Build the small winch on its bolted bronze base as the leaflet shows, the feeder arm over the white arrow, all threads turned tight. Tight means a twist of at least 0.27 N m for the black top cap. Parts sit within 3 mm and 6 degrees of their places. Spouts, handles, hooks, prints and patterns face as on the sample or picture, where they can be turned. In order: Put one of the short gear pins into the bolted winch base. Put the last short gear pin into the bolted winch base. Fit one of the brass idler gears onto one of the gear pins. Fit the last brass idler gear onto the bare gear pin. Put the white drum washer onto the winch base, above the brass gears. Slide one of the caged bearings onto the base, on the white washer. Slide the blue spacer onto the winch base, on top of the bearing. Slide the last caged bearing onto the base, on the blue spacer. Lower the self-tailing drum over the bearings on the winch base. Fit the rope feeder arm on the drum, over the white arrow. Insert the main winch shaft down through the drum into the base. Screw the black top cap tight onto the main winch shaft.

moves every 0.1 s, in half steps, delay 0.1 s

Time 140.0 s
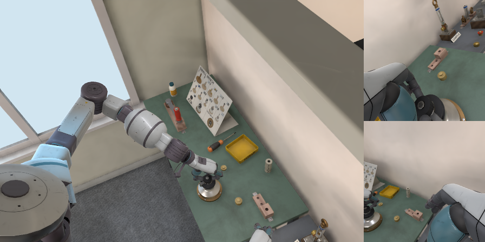C550 R515782342471588537578500563119t521486652i530630654m506630655e468781209 L482836432500600499400500502019t524471633i526416634m509446590e364746496

L500500500500510500500t501486496i502513495m500500496
L501500499500532500500t501487497m500500496
L501500499500548500500m500500496
L501500499500552500500m500500496e514462503
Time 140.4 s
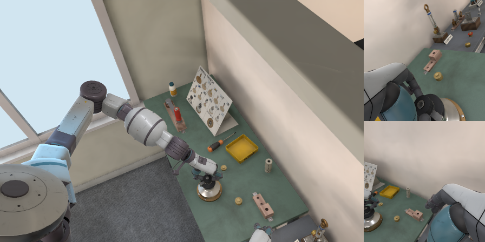C550 R515782342471588537578500563119t521486652i530630654m506630655e468781209 L482836432500600499402500522018t524470633i525416634m509447586e364743496

L503500497499550501500
L501500499499550501500i502514495m500500496e528458499
L501500499500550500500
L501500499500548500500
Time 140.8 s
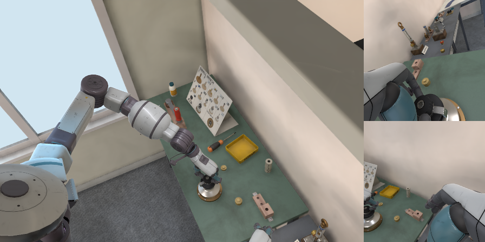C550 R515782342471588537578500563119t521486652i530630654m506630655e468781209 L483836432500600500417500556018t524470633i525416635m509447581e370736496

L500500497499550501500m500499498e527500495
L500500497499550501500
L501500496500554500500
L501500496500564500500m500498499e539526488
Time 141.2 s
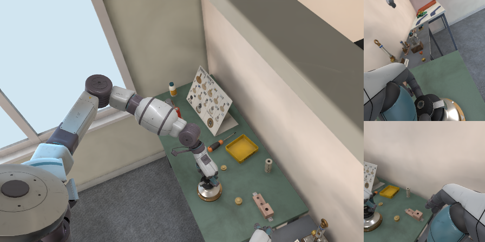C550 R515782342471588537578500563119t521486652i530630654m506630655e468781209 L483836432500600500443500582018t524470633i525416635m509446579e375738495

L501500496499574501500
L501500496500584503500e570522476
L500500494501594501500
L497500494501602501500e594508463
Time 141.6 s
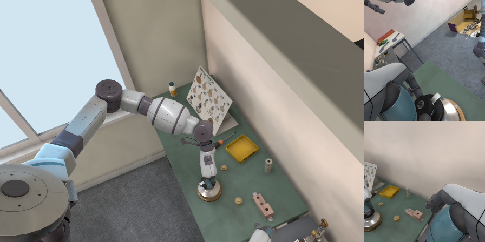C550 R515782342471588537578500563119t521486652i530630654m506630655e468781209 L483836431500600499501501600019t524470633i525416635m509444578e389743490

L497500494501604501500
L497500494501604501500e595496453
L496500496503602503500
L494500497504602501500e580486454
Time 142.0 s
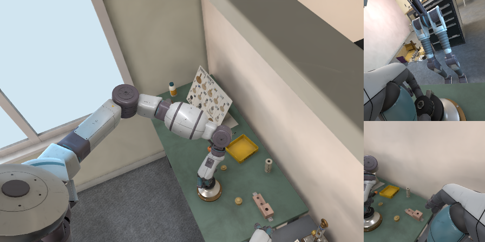C550 R515782342471588537578500563119t521486652i530630654m506630655e468781209 L483836430500600499570501571019t524470634i525416635m509444578e407743481

L494502497504604501500
L494500500504604501500e559478465
L494500500504604498500
L496500502504594498500e532472478
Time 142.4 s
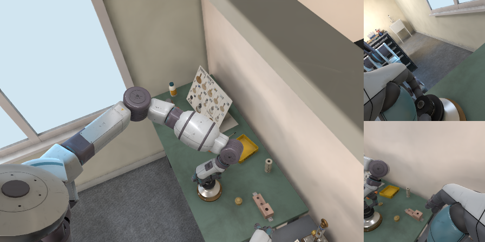C550 R515782342471588537578500563119t521486652i530630654m506630655e468781209 L482836430500600499600500503019t525470633i525416635m509444578e419740474

L496500502504576501500
L497500503503550500500
hold
L500500503504504498500
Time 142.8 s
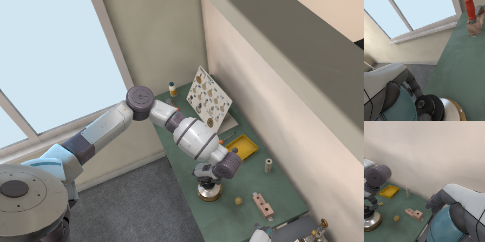C550 R515782342471588537578500563119t521486652i530630654m506630655e468781209 L481836430499600499594500465019t525470634i525416635m509444578e422737472

hold
L499500501501500499500
Lt500493498i501507498
Lt501500500i500501500
